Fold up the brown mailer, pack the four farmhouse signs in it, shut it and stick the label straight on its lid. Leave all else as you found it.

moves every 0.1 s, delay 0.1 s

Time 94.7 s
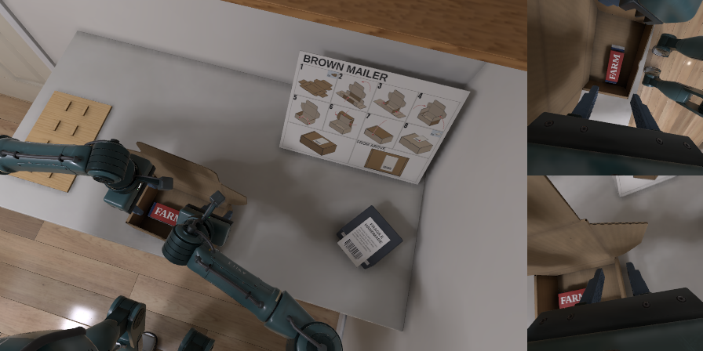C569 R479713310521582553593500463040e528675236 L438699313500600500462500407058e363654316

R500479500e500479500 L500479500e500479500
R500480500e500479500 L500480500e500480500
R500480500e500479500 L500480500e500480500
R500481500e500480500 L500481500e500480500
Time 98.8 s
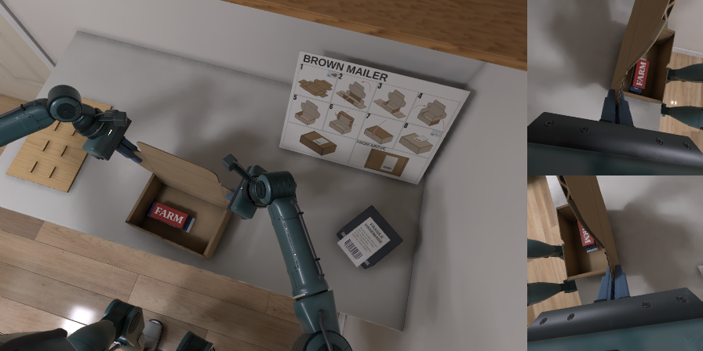C569 R484709317453586519540502591002e529660233 L429708342547586481465498406002e339661312

R498500497500514499500 L499499497500485501500e489495498
R497500496500522499500 L499500495500477501500
R496500496499530499500 L500500494500471501500
R495500495499534499500 L500500493500467501500
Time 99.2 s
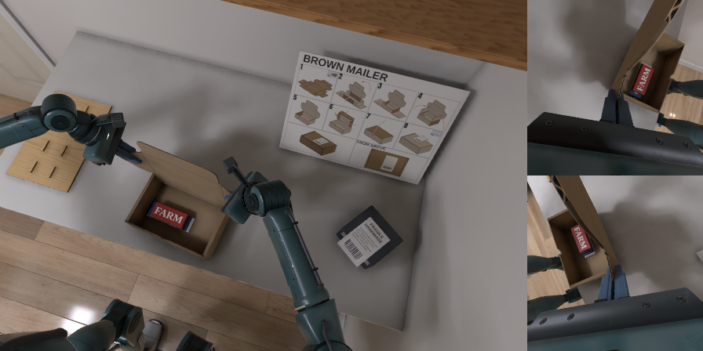C569 R484709316459587529560502580002e532660229 L429708341549587493488499401002e333659311

R494500496499536499500 L501499493500463501500
R493501497499537500500 L503499493500463501500
R493501498498537500500 L504500494500463501500
R492501498498537499500e492501517 L505500495500463501500e517501506
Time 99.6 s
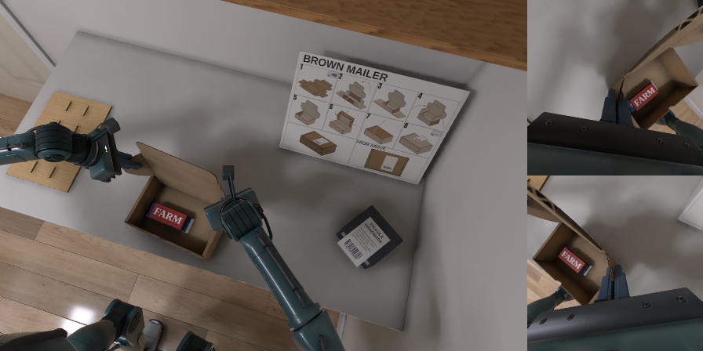C569 R482709314480587545592501539002e533659225 L429708338546587519539499408002e330658310

R492502499498536499500e488502523 L506500495500463501500e524501508
R492502501498534500500 L506500496500465501500
R492502501499532500500 L506500496500468500500
R492503499502528499500 L505500495503473499500
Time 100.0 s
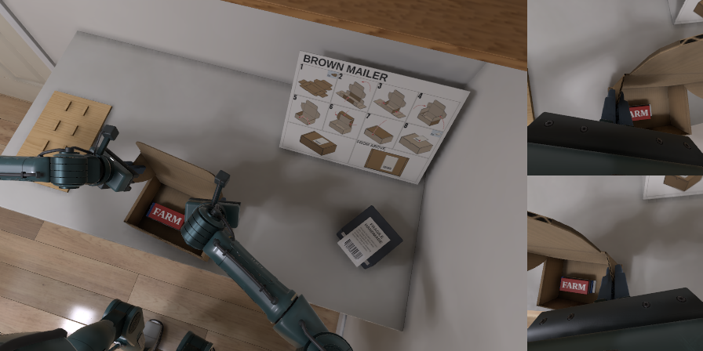C569 R479708314507587549599500486002e529660234 L430708335529587540581500442002e339659313

R492504496506522498500 L503501493507478497500
R493507492511513496500 L501503489512487495500
R493509490514505495500 L498505488515495494500
R494511488516500493500e501513492 L497507486517500493500e494511496
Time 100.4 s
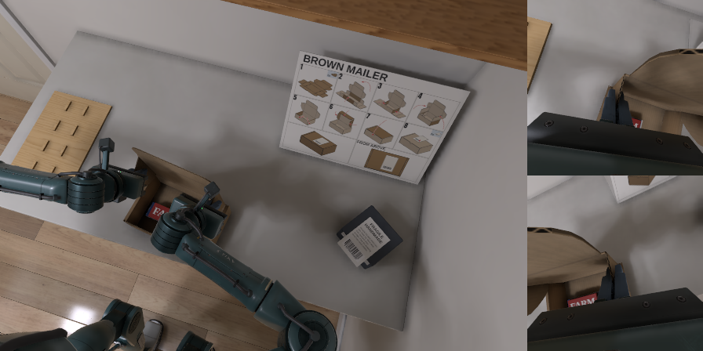C569 R476709312527581553589501454002e524665240 L431708333517581556596499472002e347664313

R494512488516498493500e501513491 L497508487518503494500e494512496
R495514488517496492500e500516491 L497510487519504495500e495515494
R495515488517496491500 L497511488519505495500e496517493
R496516489516496491500 L497512488519504495500e499517493
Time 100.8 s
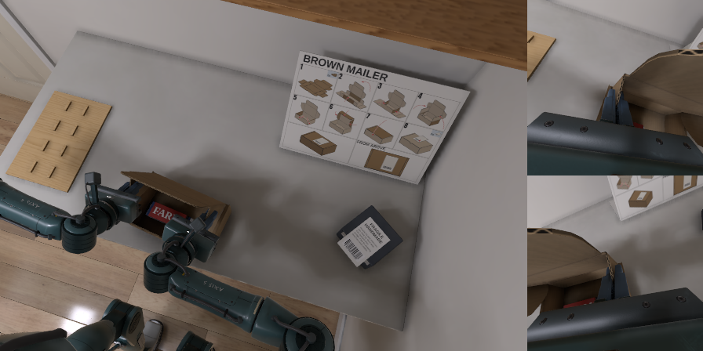C569 R474712307534559573590503456002e524670236 L429711327526559576595496470002e344670311

R496517490516497491500 L497513489518503495500
R496518491515499492500 L498514490518502495500
R497519492515499492500 L499514492518501495500
R497519494515499492500e488519500 L499515493518501495500
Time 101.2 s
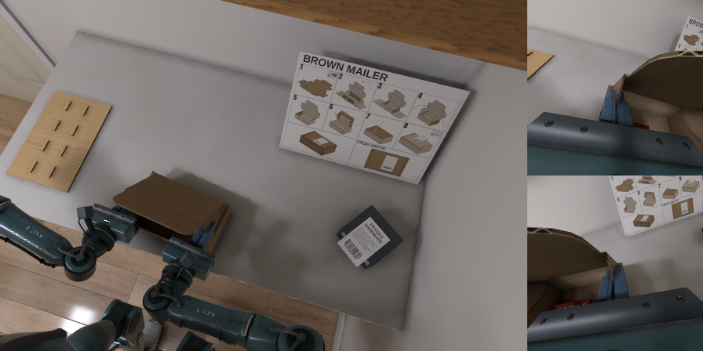C569 R472716302538530587591503459002e521679233 L427716323534532589594496466002e343678307

R498518495513499493500e488515502 L500513494515502497500e510515494
R498513497506499496500e493509501 L501509497509501499500
hold
hold
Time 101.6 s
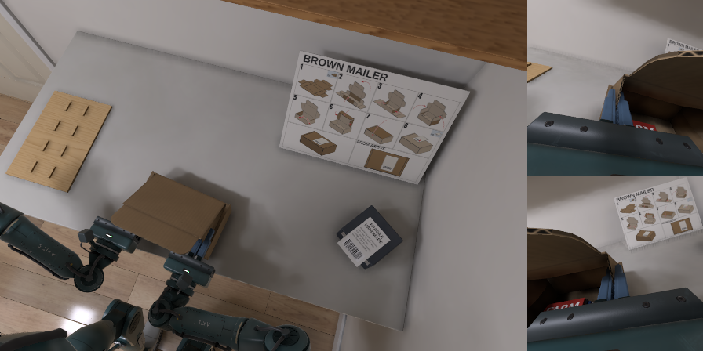C569 R471721300539506592592503461002e517686233 L426721321536507593593497464002e347685304

L502501500
R500506500497500500514 L502501500499501502540
R499506499 L502501499499501502540
R498504497 L500501497500500502540
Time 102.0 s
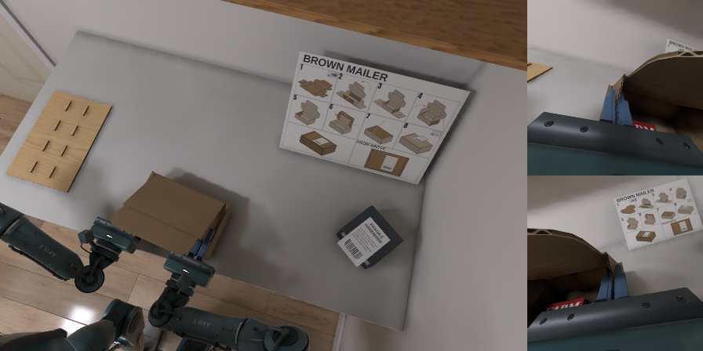C569 R471722300539507592592502461004e517686233 L426721320537508593593497463006e347685304

R493500486 L494500487500500501540e493509492
R489500475499500499500e499514484 L487500476499500501540e484518484
R493499471496500497500e502516475 L483501472499499501537e479521479
R504498474491501494500e509507475 L480502475497498503500e478518479
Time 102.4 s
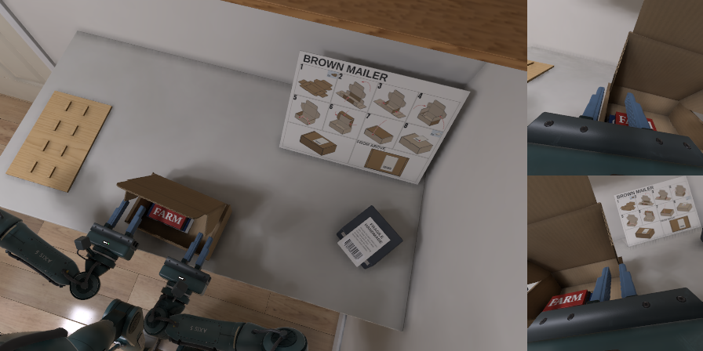C569 R468723294538509592592501461016e516689230 L424721315537509593593498463042e343689301

R524494482482503489500e520488481 L469504486488494508500
R542491489473504484500e529471486 L457506497479491512500
R550489493469504482500e530462489 L455506503475489512500
R551488492469504482500e526461490 L460506506475488509500
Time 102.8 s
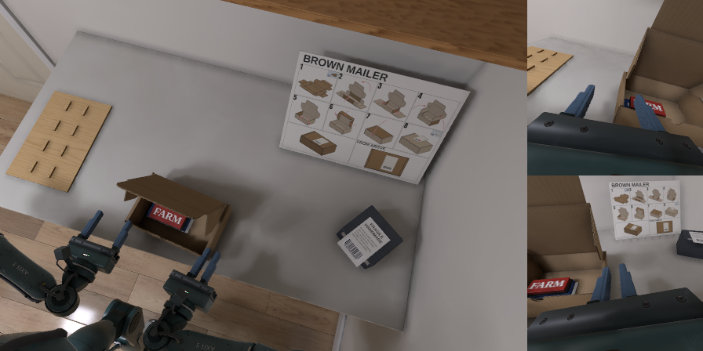C569 R478720285544526586589477461016e524685221 L410723308527529592596503471070e331690295

R551487492469504482500 L471503510475488503500
R548488495469503483500 L483500514476487496500
R537493514471498490500 L493499518476485491500
R523498536475493499500 L500499520476484489500
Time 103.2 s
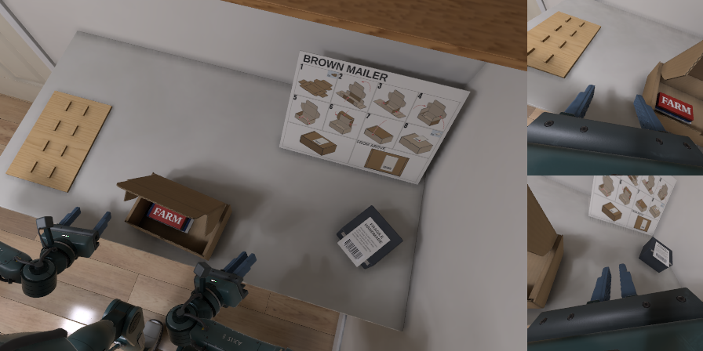C569 R500715283558548566576439477016e534669216 L397724312510562577599499488070e321682295

R514500548478490505500e501474517 L503498521476483487500
R509501551479488508500 L504497520477483487500
R508501551480488509500 L504496520477484487500
R506502551480488509500 L504495520477484486500
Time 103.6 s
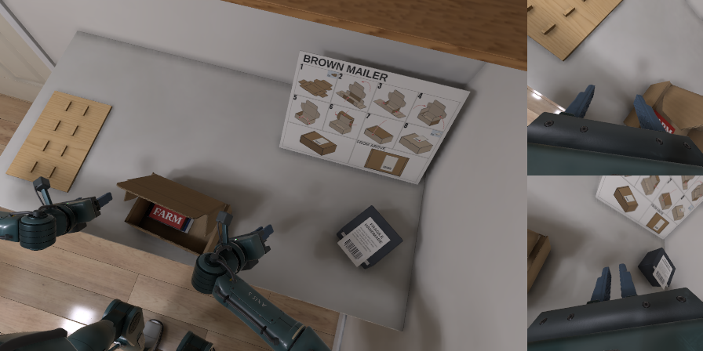C569 R507715301548570552578439510016e535658222 L398723321508584553597481516070e318676297

R499501549480486510500 L505495520477484486500
R487500543479483512500 L506494519477484486500
R465500528480480514500 L507492517477485485500
R445500513481477515500 L508490514478487483500
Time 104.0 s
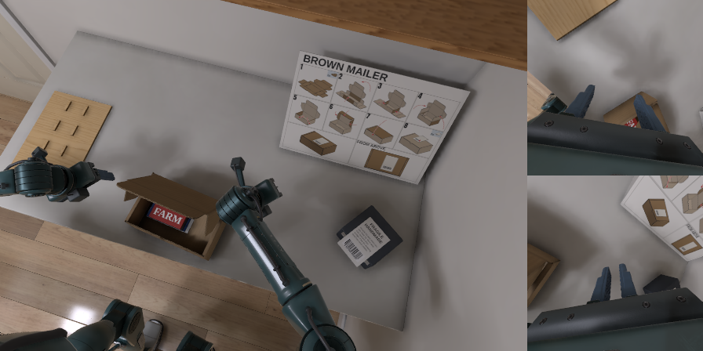C569 R507715322527590535580459543016e528654237 L400720330517595525584473546070e317673298

R436500504482477515500 L510486505480492479500
R435499502482477516500e468503533 L513481496482496475500
R435498502482477516500e462503534 L515476489484499471500
R438497502483478516500e455504535 L516473485486501469500
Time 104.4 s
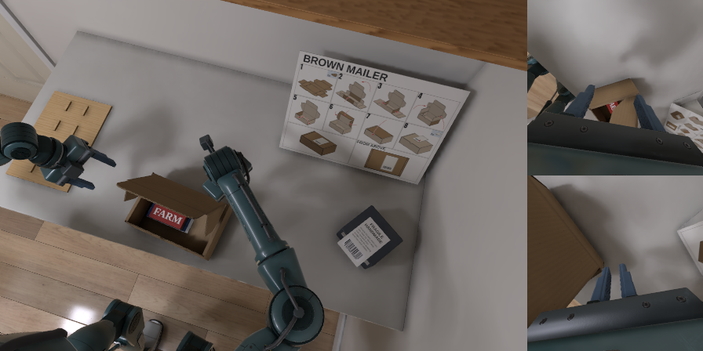C569 R481715326496599511565494575016e516654252 L405714333545589499567467566070e315673296

R440497501483479516500 L515472484487502469500
R444497501484479514500 L515472484488503470500
R463498501490486510500 L514473484489503471500
R485499500496494504500 L516472483488502471500
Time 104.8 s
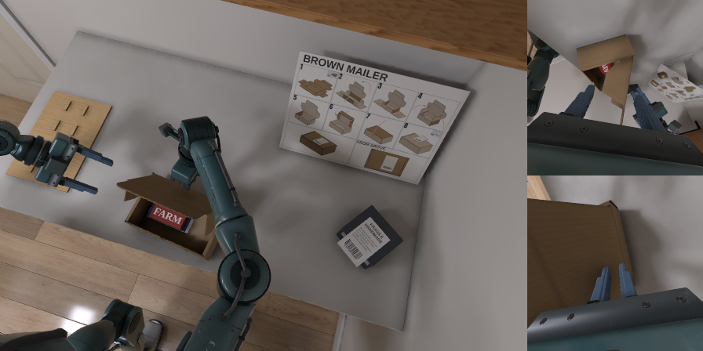C569 R455713326475595481536528589016e494656266 L411702327579559482551454573070e309676289

L519474483490502474500
L523479483492502480500
L517488488495501488500
R500500501 L508496495
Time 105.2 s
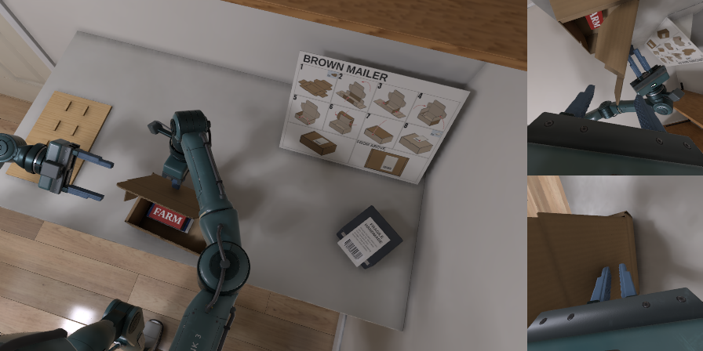C569 R451713326473593476530532590016e488657268 L419691320594523474535449579070e310685284

hold
L500500500
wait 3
L500501499
hold
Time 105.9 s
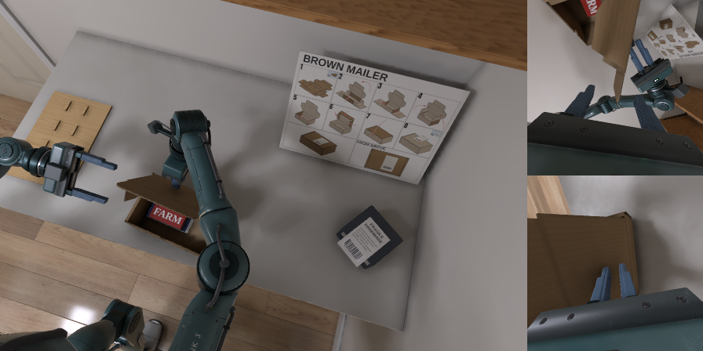C569 R451713327473593476530532590016e488656268 L421690319595518473533449579070e312687284

hold
R505501501500501500500 L503497503499501500460
R509501501500502500500 L507494505498502501460
R507502500 L515495500498502501460
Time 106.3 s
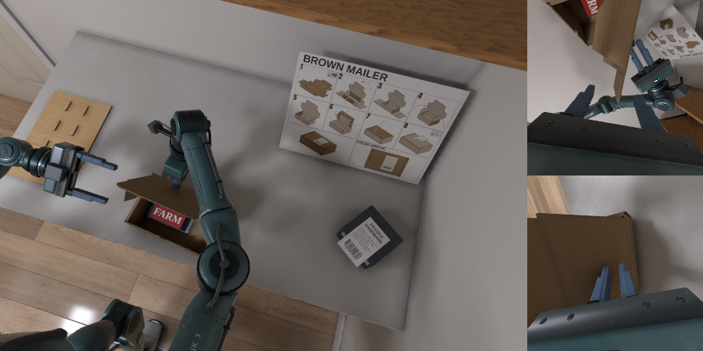C569 R452713327473593476531532590016e489656268 L421690319594518473533449580070e312687285

R502503499500501500500 L521498494499501500460
R500503499 L518500492500500499460
R500503498 L511500495501499500460
R499503498 L506500497501499500466
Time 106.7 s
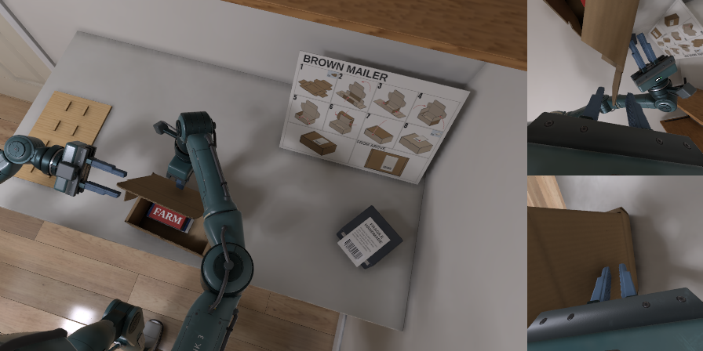C569 R454714327472593477532532589016e490657267 L428688317594518470535451580034e317689288

R499503498 L501501498503500498500
R499502497 L497505494513501494500e494504491
R498502496 L495509489525501490500
R498501496 L495512486535500485500
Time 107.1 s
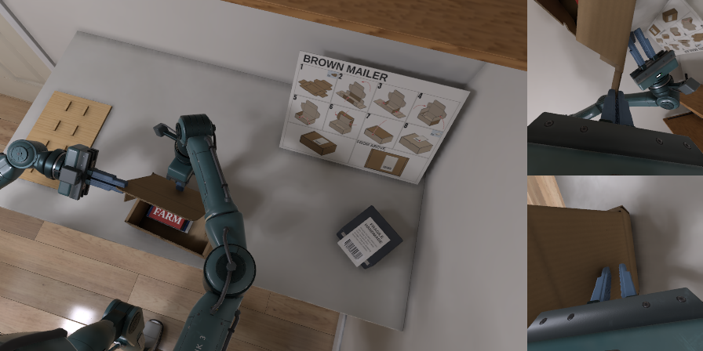C569 R453715326472593477532532589016e491658266 L429689316595517472532442575002e317690286

R499501497 L495514487541500482500
R499502497 L496516491545500482500
R499503497 L497517494546500481500
R499502497 L499517496546500481500
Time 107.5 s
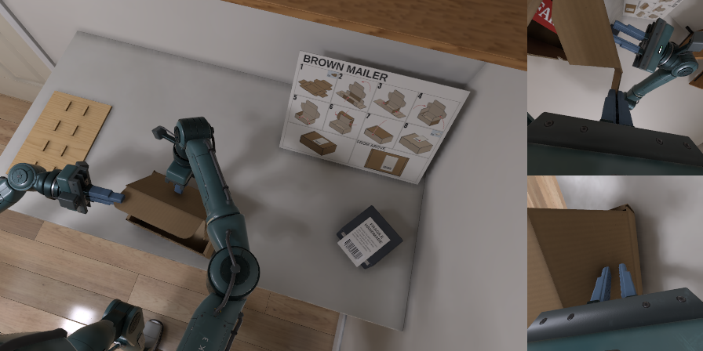C569 R453716324472593477532532589016e493659266 L427695310598507479513406530002e316699273

R499502497 L500516499545500481500
L501516502544500481500
R499502498 L502514503541500483500e526516490
L502510504535499486500e521511497
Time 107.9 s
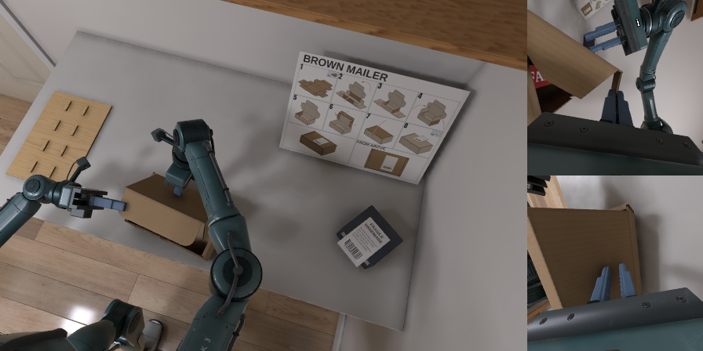C569 R452716323473593477532532589016e493659265 L426703309597492479485407467002e326711261

L502506504526499489500e516507501
L501502503514500494500e509503502
L500499501503500499500
L499494497483499508500
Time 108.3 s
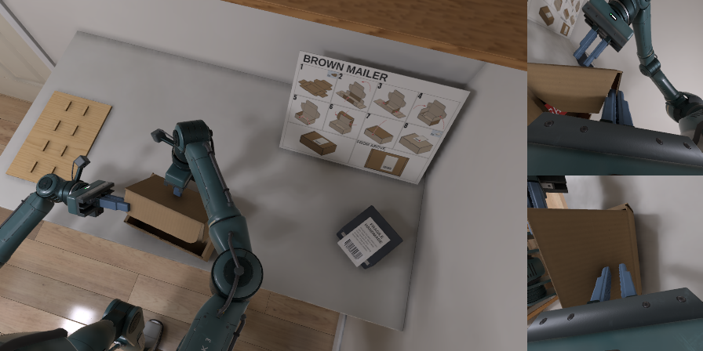C569 R452716323472593477532532589016e494659265 L427707310596485475472429435002e333714261

L497489494465499515500
L497486494457500518500
L498486495457500518500
L499492497473500512500
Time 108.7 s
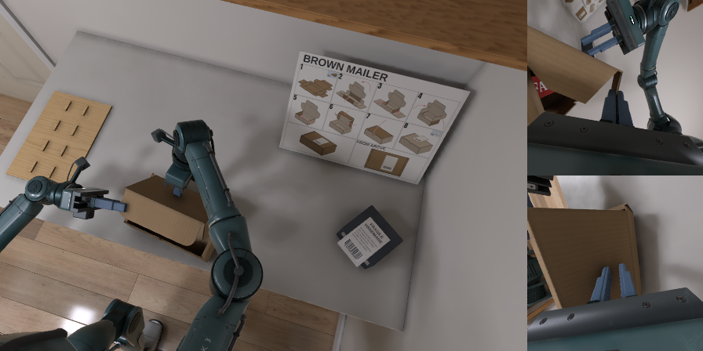C569 R452716323472593477532532589016e494659265 L426702309598494480488405472002e324710262

hold
hold
L500501500
R501498502501500500540 L500501500500500500514
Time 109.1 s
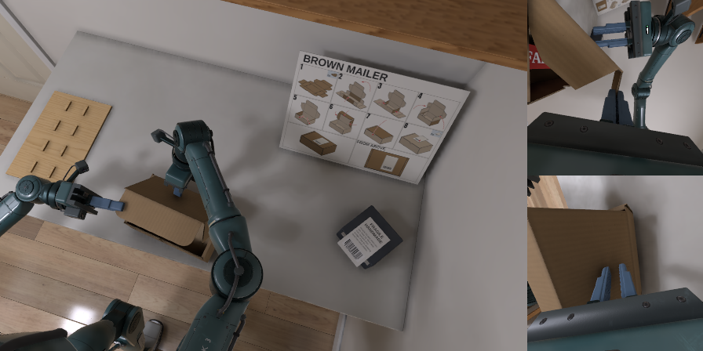C569 R452716323472593476532532589016e494660265 L426700308598499481498400495002e319706264

R503487509506502497540
R505476515510503494540e509481499 L498500501
R502475511507502494540 L486497507500501501500
R498480503502501496500 L473497517501501501500
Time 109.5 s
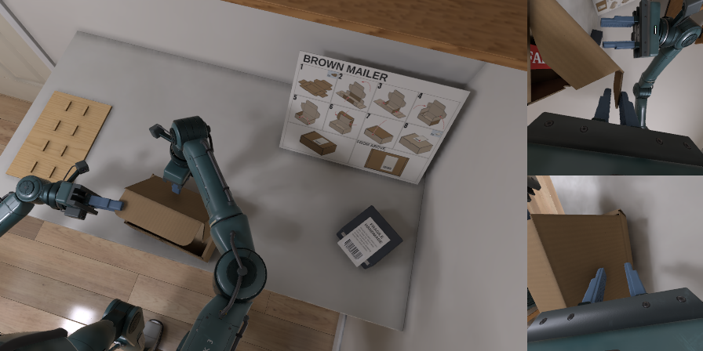C569 R453711326476596485535523591038e496656265 L426700308598499481498400495016e319706264

R496483499500501497500 L470503528504503505500e490485518
R496483499499500497500 L476509536509507510500
R494483496497500497500 L489516545515511515500
R491483493496500497500 L500523551518514519500
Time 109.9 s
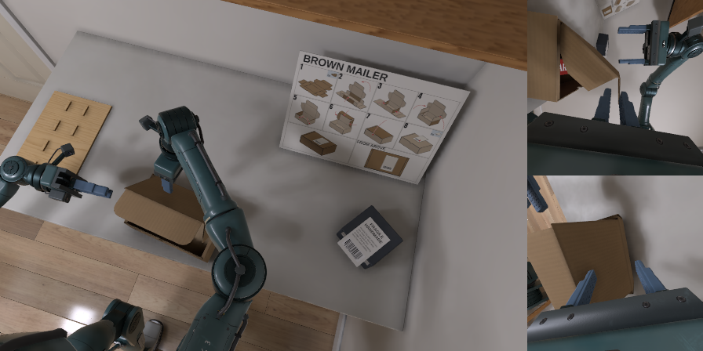C569 R452703327482597486538520590069e495650266 L414701319597508476505401488016e316701272

R490483491495500497500 L504525555520515522500
R489483489495499497500 L507525553519514521500
R488486487494499498500 L519528540515511516500
R488491486492500500500 L534532526510507511500
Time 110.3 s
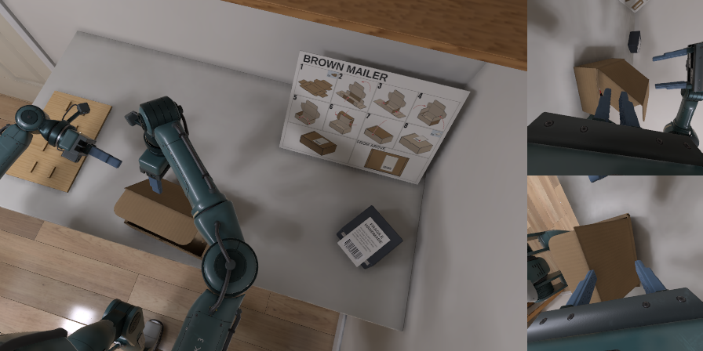C569 R448696323486597480538524589069e492647268 L416712341583543463526413458016e333691296

R489500484490500502500 L544534511505503506500
R488508482488500504500 L548533500
R488511481487500505500 L548532489499502501500
R489510482488500504500e494510501 L544529482498504501500
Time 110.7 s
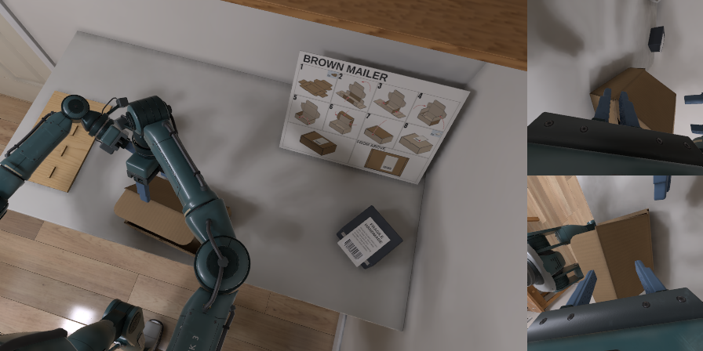C569 R443695316484593466538537585069e489648269 L433725347574554461532420449016e355687303

R493506489493499503500e497505500 L531522477498503501500
R498502496e500501500 L514513478499502501500
R499500499500500500500 L504506486
hold
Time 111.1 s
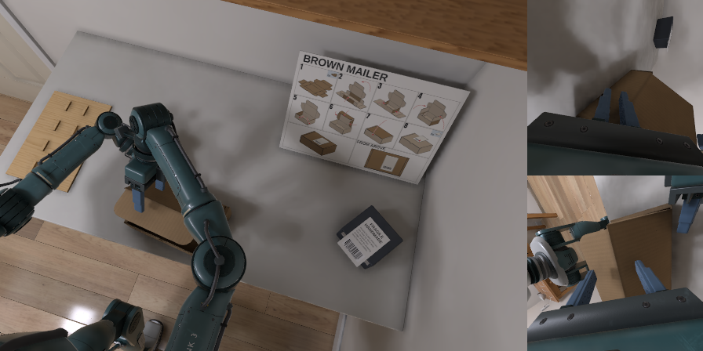C569 R440698311480588456535548580069e487651269 L446735338571555456530419449016e366690301

hold
hold
R498507497503500499500
R496514493505501497500 L499500499
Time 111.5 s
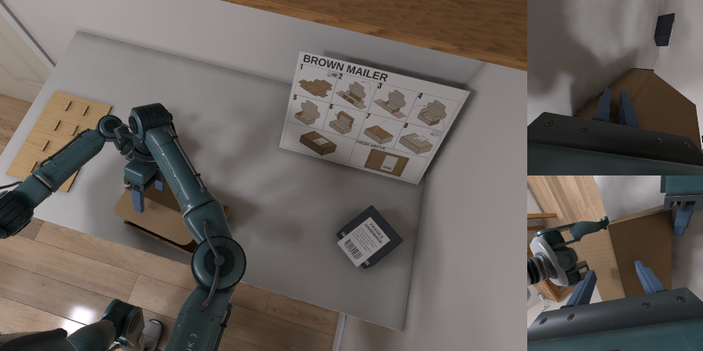C569 R440698311481588457536547581069e487651269 L446735337571555456530419449016e365691300

R495517490506501497500
R495517491507500497500 L500500499
R496517491508500497500
R496517491509501496500
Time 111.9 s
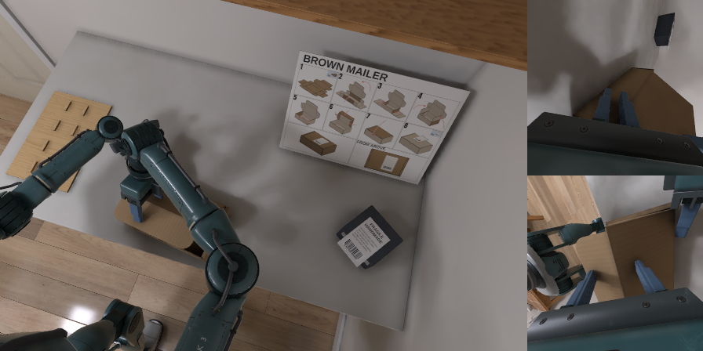C569 R438705307485593466538537585069e492654267 L446735337571555456530419449016e365691300

R497517493510501495500
R497516494512500494500
R498514496513500494500
R499513499514500494500e506496498
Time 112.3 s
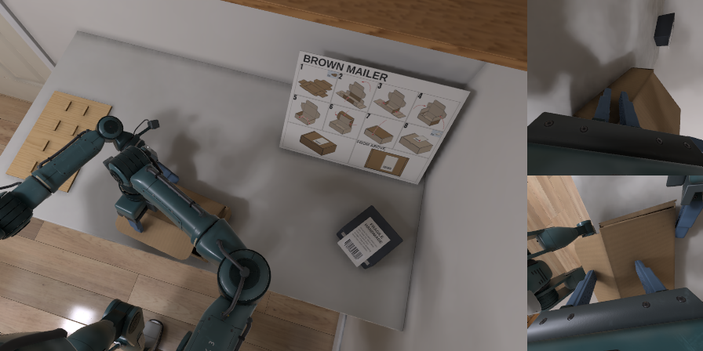C569 R436712304492598483541519589069e497656264 L446735337571554456530419449016e365691300

R503514506512500494500
R506514512508500496500
R507514514504500498500
R507514513502500498500
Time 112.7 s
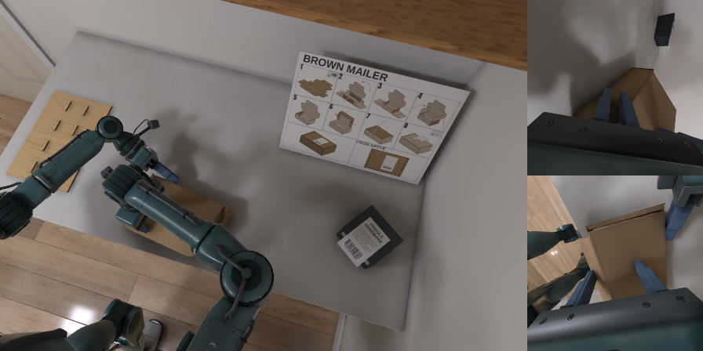C569 R437717307499600498541503591070e499655263 L446735337571555456530419449015e365691300

R504514507506500496500
R501514501512500494500
R500514497514500494500
R499512496513501494500
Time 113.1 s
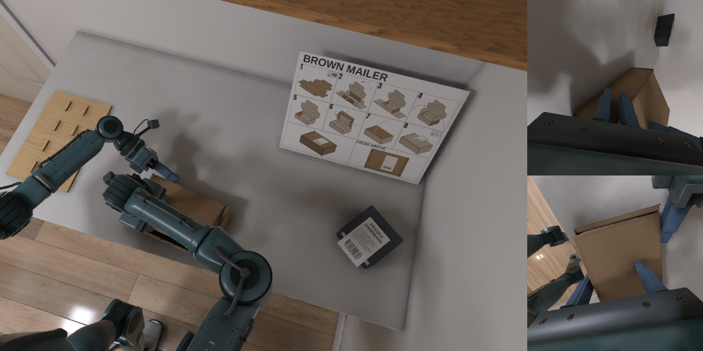C569 R438723308504599510541489591070e499657263 L446735337571555456530419449015e365691300

R500508497508501496500
hold
hold
hold
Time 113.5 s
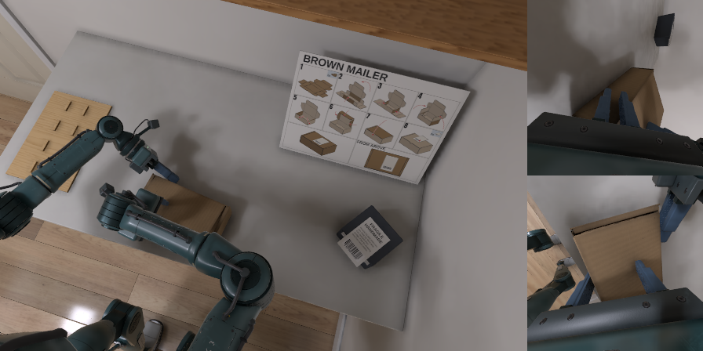C569 R438725307508598520541479589070e499657263 L446735337571555456530419449016e365691300

R500503499498500501500
R499504497495500502500
R498505494489500504500
R497505492484500507500
R496506492484500508500
